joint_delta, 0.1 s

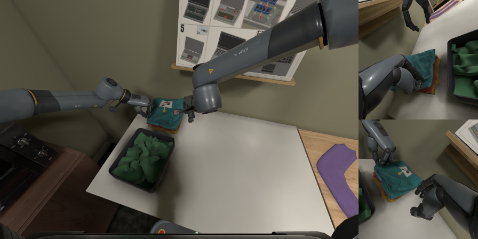R joints 128 48 -127 112 -113 36 -85, 532 -43 156, 8 1 -100, 98 16 8, 37, tips 17 20 123, 26 73 125, 6 74 124, -15 73 121. L joints 80 65 -108 79 -16 40 87, 603 163 83, 3 -13 -99, -27 95 -13, 0, tips 17 -36 124, 24 -52 125, 6 -50 126, -13 -47 121. Torso joints 685. Base. Head 0 49. Camera 128 0 588, 66 0 -75, 0 -100 0

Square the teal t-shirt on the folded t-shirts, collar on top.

R493490504485503489486501t500500500i500501500m500500500r500500500 Lt505462480i498523489m500514493r500500500 B500500500
